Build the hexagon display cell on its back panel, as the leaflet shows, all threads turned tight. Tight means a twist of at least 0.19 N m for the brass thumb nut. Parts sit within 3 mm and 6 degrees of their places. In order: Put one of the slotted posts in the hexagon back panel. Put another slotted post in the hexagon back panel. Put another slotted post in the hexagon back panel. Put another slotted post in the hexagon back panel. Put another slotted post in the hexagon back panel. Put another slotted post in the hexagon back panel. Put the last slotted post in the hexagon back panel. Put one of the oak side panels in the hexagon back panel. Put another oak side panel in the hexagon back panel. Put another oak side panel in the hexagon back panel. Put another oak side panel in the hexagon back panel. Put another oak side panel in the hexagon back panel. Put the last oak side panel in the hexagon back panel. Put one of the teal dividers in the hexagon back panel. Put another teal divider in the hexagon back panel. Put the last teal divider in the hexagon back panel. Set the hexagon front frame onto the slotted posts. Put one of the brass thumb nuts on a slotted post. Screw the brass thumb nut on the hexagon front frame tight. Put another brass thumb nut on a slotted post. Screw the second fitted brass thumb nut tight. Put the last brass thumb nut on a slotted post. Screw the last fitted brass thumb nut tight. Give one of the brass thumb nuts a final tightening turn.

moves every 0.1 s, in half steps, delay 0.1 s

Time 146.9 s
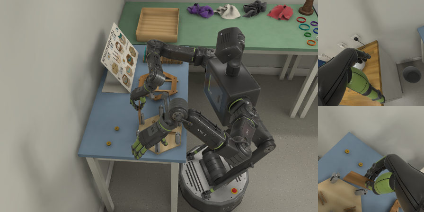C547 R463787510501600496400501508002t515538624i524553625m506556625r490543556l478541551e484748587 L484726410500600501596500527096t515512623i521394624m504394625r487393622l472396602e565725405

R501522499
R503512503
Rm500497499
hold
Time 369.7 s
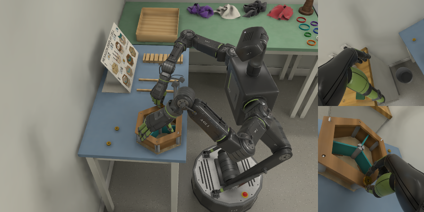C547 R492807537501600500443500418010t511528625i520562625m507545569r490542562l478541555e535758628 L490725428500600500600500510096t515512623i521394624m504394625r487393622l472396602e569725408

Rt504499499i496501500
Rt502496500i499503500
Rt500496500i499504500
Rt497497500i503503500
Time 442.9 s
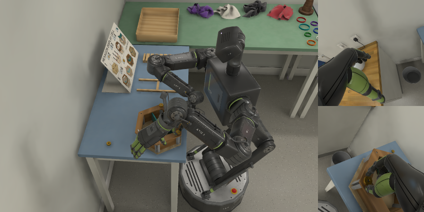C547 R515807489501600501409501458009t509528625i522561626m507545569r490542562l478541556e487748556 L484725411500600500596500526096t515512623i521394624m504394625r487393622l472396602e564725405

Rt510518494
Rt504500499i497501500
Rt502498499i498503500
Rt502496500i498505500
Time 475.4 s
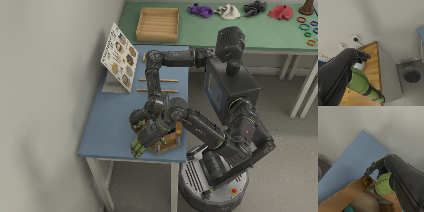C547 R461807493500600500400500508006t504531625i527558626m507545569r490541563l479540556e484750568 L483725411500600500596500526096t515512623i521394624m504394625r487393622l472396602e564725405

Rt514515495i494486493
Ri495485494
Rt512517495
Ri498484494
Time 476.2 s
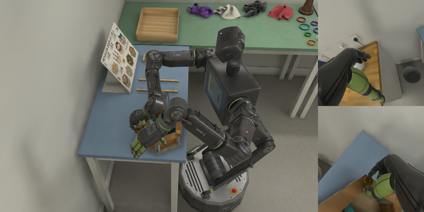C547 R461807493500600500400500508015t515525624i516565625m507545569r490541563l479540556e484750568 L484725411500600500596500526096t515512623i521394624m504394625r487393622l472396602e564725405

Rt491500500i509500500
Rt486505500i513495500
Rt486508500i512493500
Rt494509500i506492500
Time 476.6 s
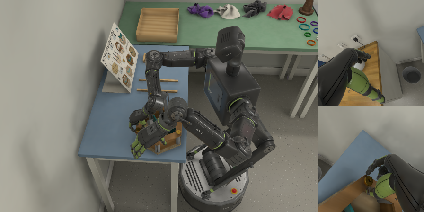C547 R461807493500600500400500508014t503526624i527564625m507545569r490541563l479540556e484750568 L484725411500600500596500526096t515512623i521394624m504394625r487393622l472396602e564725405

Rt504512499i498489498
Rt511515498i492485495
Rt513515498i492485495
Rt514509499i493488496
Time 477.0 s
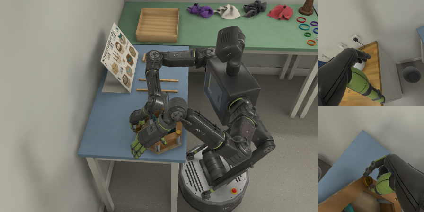C547 R461807493500600500400500508002t501534624i528556625m507545569r490541563l479540556e484750568 L484725411500600500596500526096t515512623i521394624m504394625r487393622l472396602e564725405

Rt515510498
Ri493488494
Rt514513497
Rt514514496i494487494
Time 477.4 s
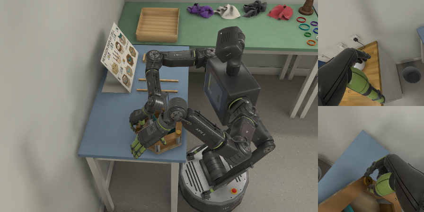C547 R461807493500600500400500508007t505530625i525558626m507545569r490541563l479540556e484750568 L483725411500600500596500526096t515512623i521394624m504394625r487393622l472396602e564725405

Rt513516495i494486494
Rt513517495
Rt511518494i497484494
Ri499484494
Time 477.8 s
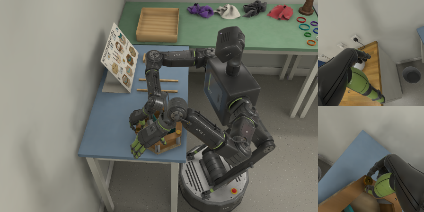C547 R461807493500600500400500508011t513527625i518562626m507545569r490541563l479540556e484750568 L483725411500600500596500526096t515512623i521394624m504394625r487393622l472396602e564725405

Rt502498499i498502499
Rt500495500i499505500
Rt498496500i502504500
Rt493498500i507501500
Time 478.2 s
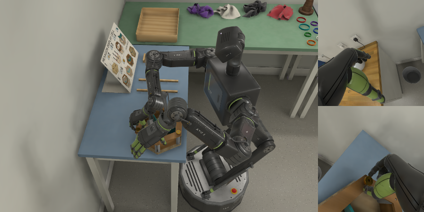C547 R461807493500600500400500508017t515524625i516566626m507545569r490541563l479540556e484750568 L484725410500600500596500526096t515512623i521394624m504394625r487393622l472396602e564725405

Rt488503500i512497500
Rt486507500i513494500
Rt491508500i509493500
Rt500510499i501490498
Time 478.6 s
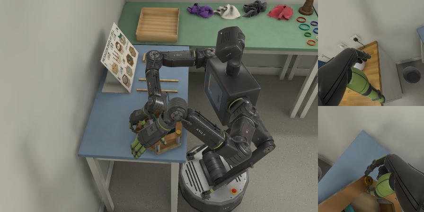C547 R461807493500600500400500508011t501527625i529562626m507545569r490541563l479540556e484750568 L484725411500600500596500526096t515512623i521394624m504394625r487393622l472396602e564725405

Rt509514498i494486496
Rt512516498i491484495
Rt514510499i493488496
hold
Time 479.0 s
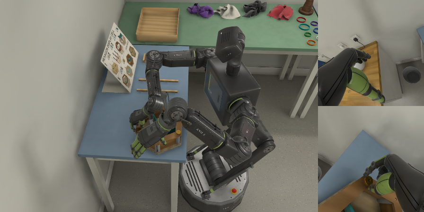C547 R462807493500600500400500508003t502533625i528556626m507545569r490541563l479540556e484750568 L484725410500600500596500526096t515512623i521394624m504394625r487393622l472396602e564725405

Rt514511498i493489495
Rt514512497i493488494
Rt514514496i493488494
R503500503t513515495i494486494
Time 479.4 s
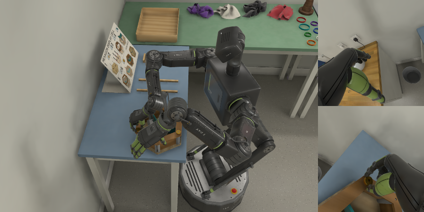C547 R461807493500600500400500508008t507529625i525559626m507545569r490541563l479540556e484750568 L484725411500600500596500526096t515512623i521394624m504394625r487393622l472396602e564725405

Rt512517495
Rt511518494i496485494
hold
Rt502499499i497501499
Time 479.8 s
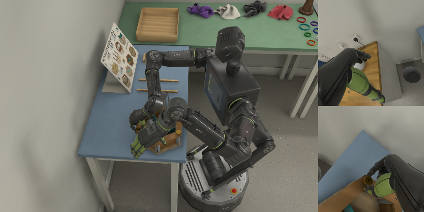C547 R461807493500600500400500508011t515527625i517562626m507545569r490541563l479540556e484750568 L483725411500600500596500526096t515512623i521394624m504394625r487393622l472396602e564725405

Rt499496499i499504499
Rt498495500i500504500
Rt495497500i504502500
Rt489501500i510499500
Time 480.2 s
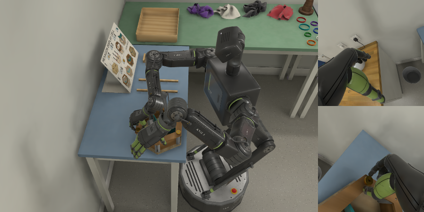C547 R462807493500600500400500508018t514523624i517566625m507545569r490541563l479540556e484750568 L484725410500600501596500526096t515512623i521394624m504394625r487393622l472396602e564725405

Rt486506500i514495500
Rt488508500i512493500
Rt496509500i504492500
Rt506512499i496488497
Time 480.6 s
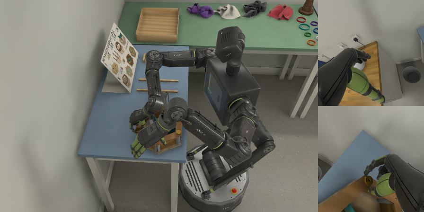C547 R462807493500600500400500508009t500529625i531561626m507545569r490541563l479540556e484750568 L484725411500600500596500526096t515512623i521394624m504394625r487393622l472396602e564725405

Rt512515498i492484495
Rt514510499i493487496
Ri493488496
Rt513510498i492488495
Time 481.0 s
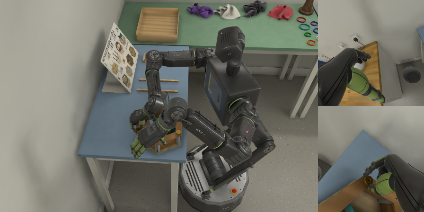C547 R462807493500600500400500508004t504532625i528557626m507545569r490541563l479540556e484750568 L484725411500600500596500526096t515512623i521394624m504394625r487393622l472396602e564725405

Rt513512497
Rt513513496i493487494
Rt513515495i494486493
hold
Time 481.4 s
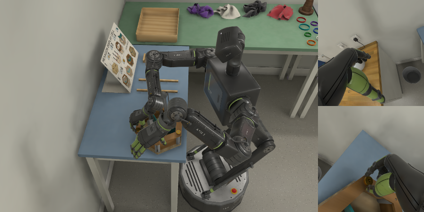C547 R461807493500600500400500508009t508529625i523560626m507545569r490541563l479540556e484750568 L483726410500600500596500526096t515512623i521394624m504394625r487393622l472396602e564725405

Rt510517494i496484493
Rt509518494
Rt502500499i496500499
Rt500497500i499503500
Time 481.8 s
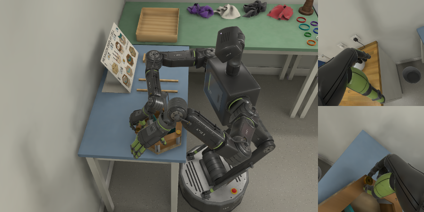C547 R461807493500600500400500508011t516527625i516562626m507545569r490541563l479540556e484750568 L483725411500600500596500526096t515512623i521394624m504394625r487393622l472396602e564725405

Rt499496500i500504500
Rt497497500i503503500
Rt492499500i508500500
Rt487504500i513496500
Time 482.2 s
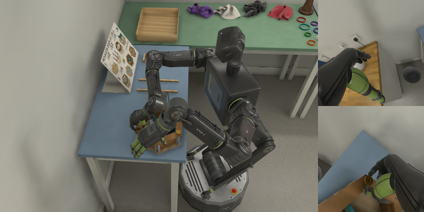C547 R462807493500600500400500508018t512523625i519567626m507545569r490541563l479540556e484750568 L484725410500600500596500526096t515512623i521394624m504394625r487393622l472396602e564725405

Rt486507500i513493500
Rt492508500i507492500
Rt502511499i499490498
Rt510515498i493486495
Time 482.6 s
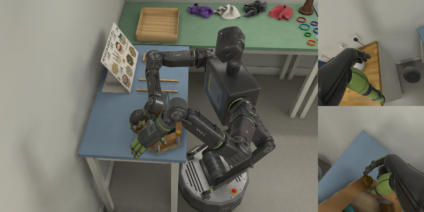C547 R461807493500600500400500508007t500530625i531559626m507545569r490541563l479540556e484750568 L484725411500600500596500526096t515512623i521394624m504394625r487393622l472396602e564725405

Rt512515497i491485494
Rt514510499i493488496
hold
Rt514511498i494488495
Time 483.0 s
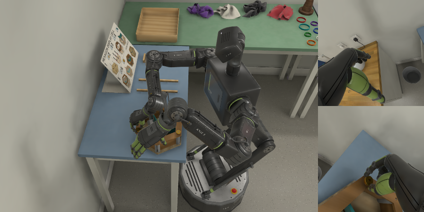C547 R462807493500600500400500508004t503532625i527557626m507545569r490541563l479540556e484750568 L484725410500600500596500526096t515512623i521394624m504394625r487393622l472396602e564725405

Rt513512497i493487494
Rt513513495
Rt513515495i495485494
Rt512517494i496485493
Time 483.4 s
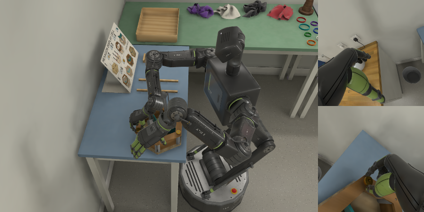C547 R461807493500600500400500508009t508528625i522560626m507545569r490541563l479540556e484750568 L483726411500600500596500526096t515512623i521394624m504394625r487393622l472396602e564725405

Ri497484494
Rt509518495
Rt502498500i498501500
Rt500495499i498504499
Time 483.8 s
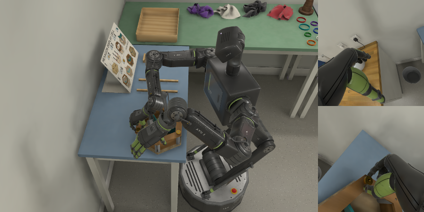C547 R461807493500600500400500508011t516527625i517563626m507545569r490541563l479540556e484750568 L484725411500600500596500526096t515512623i521394624m504394625r487393622l472396602e564725405

R501498501i500504499
Rt494498500i505502500
Rt488502500i511498500
Rt485506500i513494500
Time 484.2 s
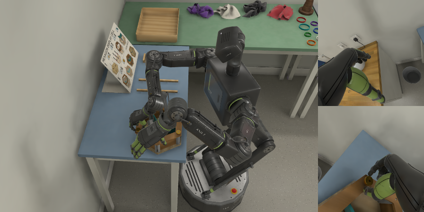C547 R461807493500600500400500508018t512523624i519567626m507545569r490541563l479540556e484750568 L484725410500600500596500526096t515512623i521394624m504394625r487393622l472396602e564725405

Rt489508500i510492500
Rt498510500i503491499
Rt507513499i495487497
Rt512515498i491484495
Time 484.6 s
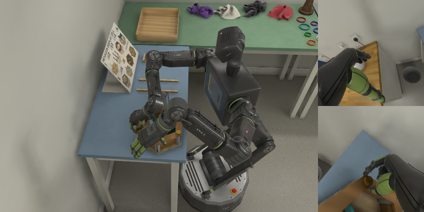C547 R461807493500600500400500508004t500532624i530557625m507545569r490541563l479540556e484750568 L484725411500600500596500526096t515512623i521394624m504394625r487393622l472396602e564725405

Rt515510499i493488496
Rt514510499
Rt514511498i494489495
Rt513512497i493488494
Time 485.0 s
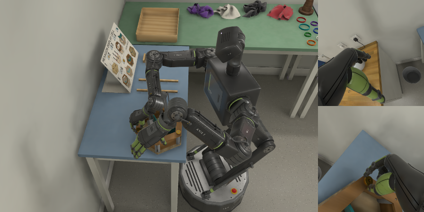C547 R461807493500600500400500508005t504531625i528556626m507545569r490541563l479540556e484750568 L484725411500600500596500526096t515512623i521394624m504394625r487393622l472396602e564725405

Rt514514496i493488494
Rt513515495i493487493
Rt513516495i495486494
Rt511517494i496484494
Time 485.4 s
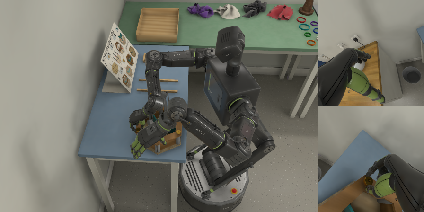C547 R461807493500600500400500508011t512528625i519561626m507545569r490541563l479540556e484750568 L483725411500600500596500526096t515512623i521394624m504394625r487393622l472396602e564725405

Rt509518494i499484494
Rt502500500i498501500
Rt499497500i500504500
Rt499496500i500504500
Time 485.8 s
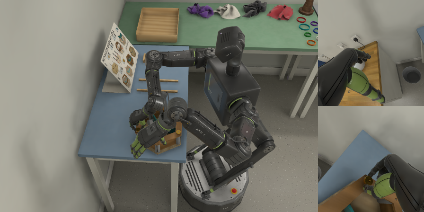C547 R461807493500600500400500508013t516526625i515564626m507545569r490541563l479540556e484750568 L484725411500600500596500526096t515512623i521394624m504394625r487393622l472396602e564725405

Rt496497499i503502499
Rt490500500i509500500
Rt486504500i513496500
Rt487507500i513493500
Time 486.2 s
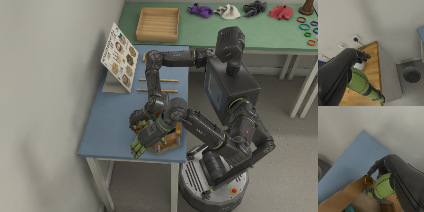C547 R461807493500600500400500508016t506524625i524565626m507545569r490541563l479540556e484750568 L484725410500600500596500526096t515512623i521394624m504394625r487393622l472396602e564725405

Rt494509499i506492499
Rt504512499i498489498
Rt511515498i492485496
Rt512515498i491485495
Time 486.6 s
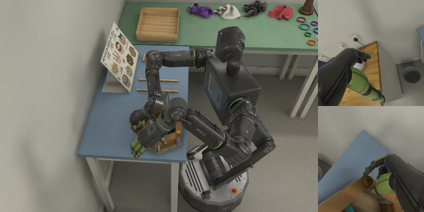C547 R461807493500600500400500508003t501533624i529556625m507545569r490541563l479540556e484750568 L484725411500600500596500526096t515512623i521394624m504394625r487393622l472396602e564725405

Rt514510499i493488496
Ri494489495
Rt514511497
Rt514513496i494488494
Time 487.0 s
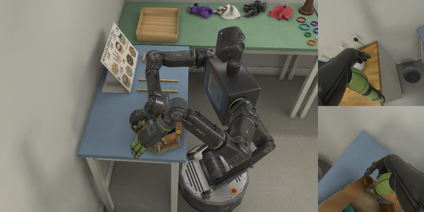C547 R461807493500600500400500508006t504531625i526558626m507545569r490541563l479540556e484750568 L484725411500600500596500526096t515512623i521394624m504394625r487393622l472396602e564725405

Ri494487494
Rt513516495i494486494
Ri495485494
Rt510518494
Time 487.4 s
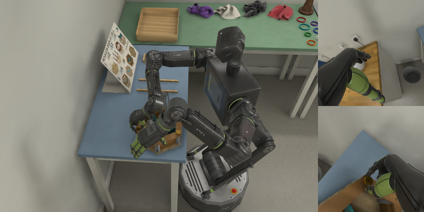C547 R461807493500600500400500508010t511528625i521561626m507545569r490541563l479540556e484750568 L483725411500600500596500526096t515512623i521394624m504394625r487393622l472396602e564725405

hold
Rt501498500i498502500
Rt500496500i499505500
Rt498496500i501505500
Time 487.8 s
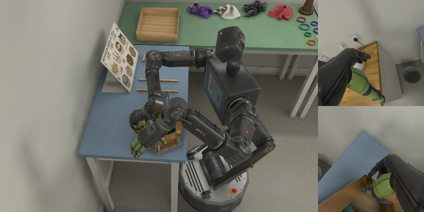C547 R461807493500600500400500508013t515526625i516564626m507545569r490541563l479540556e484750568 L484725411500600500596500526096t515512623i521394624m504394625r487393622l472396602e564725405

Rt493498500i507502500
Rt487503500i512497500
Rt485507500i513493500
Rt491508499i509492499
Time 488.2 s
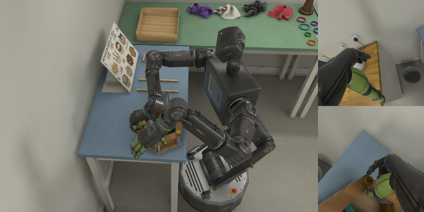C547 R461807493500600500400500508015t505525625i525565626m507545569r490541563l479540556e484750568 L484725410500600501596500526096t515512623i521394624m504394625r487393622l472396602e564725405

Rt500510499i501490498
Rt509514498i494487496
Rt512515498i491484495
Rt514510499i493488496
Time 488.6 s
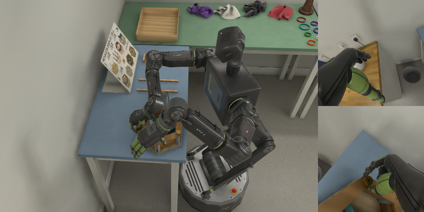C547 R461807493500600500400500508002t501533624i529556625m507545569r490541563l479540556e484750568 L484725411500600500596500526096t515512623i521394624m504394625r487393622l472396602e564725405

hold
Rt514511498i493489495
Rt514512497i493488494
Rt514513496i493488494
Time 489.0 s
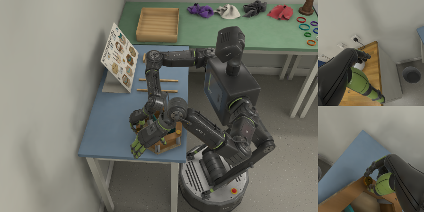C547 R461807493500600500400500508006t504531625i526558626m507545569r490541563l479540556e484750568 L484725411500600500596500526096t515512623i521394624m504394625r487393622l472396602e564725405

Rt514515495i494486494
Rt513516495
Ri496485494
Rt510518494
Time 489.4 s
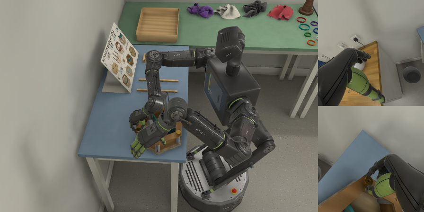C547 R461807493500600500400500508011t512527625i520561626m507545569r490541563l479540556e484750568 L483725411500600500596500526096t515512623i521394624m504394625r487393622l472396602e564725405

Rt502499499i496502499
Rt500496500i499504500
Rt498496500i500504500
Rt495498500i505502500
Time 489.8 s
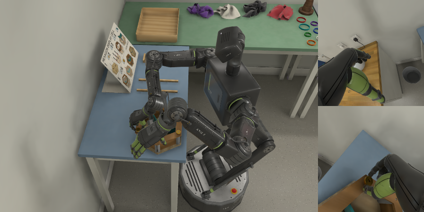C547 R461807493500600500400500508015t516525625i515565626m507545569r490541563l479540556e484750568 L484725411500600500596500526096t515512623i521394624m504394625r487393622l472396602e564725405

Rt489501500i510499500
Rt486505500i514495500
Rt487507500i511493500
Rt496509499i504492499
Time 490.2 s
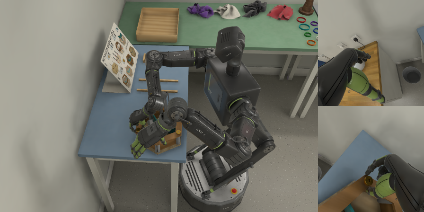C547 R461807493500600500400500508011t500527625i530562626m507545569r490541563l479540556e484750568 L484725411500600500596500526096t515512623i521394624m504394625r487393622l472396602e564725405

Rt506513499i496488497
Rt512516498i491484495
Rt515510499i493488496
Rt514510499
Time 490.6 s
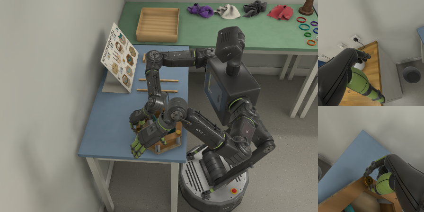C547 R461807493500600500400500508002t501533624i528556625m507545569r490541563l479540556e484750568 L484725411500600500596500526096t515512623i521394624m504394625r487393622l472396602e564725405

Rt514511498i494488495
Rt514512497
Rt513513496i493487494
Rt513515495
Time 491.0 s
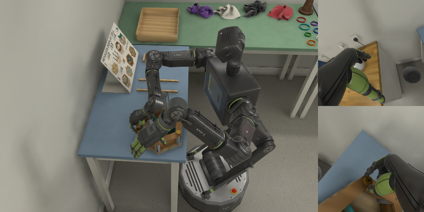C547 R461807493500600500400500508007t506530625i525559626m507545569r490541563l479540556e484750568 L483725411500600500596500526096t515512623i521394624m504394625r487393622l472396602e564725405

Rt513516495i495486494
Ri496485494
hold
Rt503500499i497501499
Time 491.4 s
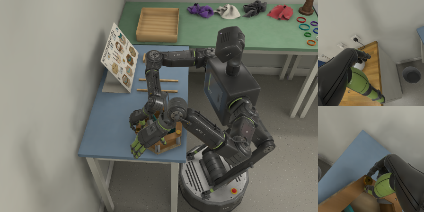C547 R461807493500600500400500508011t513527625i517562626m507545569r490541563l479540556e484750568 L483725411500600500596500526096t515512623i521394624m504394625r487393622l472396602e564725405

Rt500497499i499503499
Rt500496500i500504500
Rt498497500i503503500
Rt492499500i508500500
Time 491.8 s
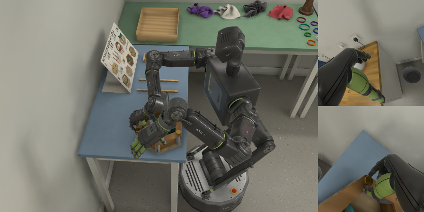C547 R461807493500600500400500508017t514524625i516566626m507545569r490541563l479540556e484750568 L484725410500600501596500526096t515512623i521394624m504394625r487393622l472396602e564725405

Rt487504500i512496500
Rt486507500i513493500
Rt492508500i507492500
Rt502511499i499490498
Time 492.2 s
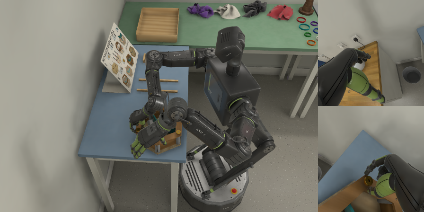C547 R461807493500600500400500508011t500528625i530561626m507545569r490541563l479540556e484750568 L484725411500600500596500526096t515512623i521394624m504394625r487393622l472396602e564725405

Rt510515498i493486496
Rt513515497i492485494
Rt514510499i493488496
hold
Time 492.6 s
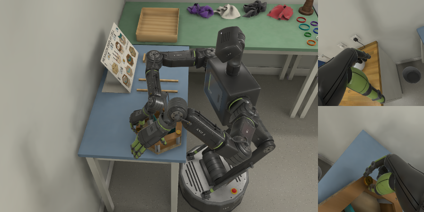C547 R462807493500600500400500508002t502533624i529556625m507545569r490541563l479540556e484750568 L484725411500600500596500526096t515512623i521394624m504394625r487393622l472396602e564725405

Rt514511498i493488495
Rt513512497
R503500503t513514495i493487493
R503500503t513516495
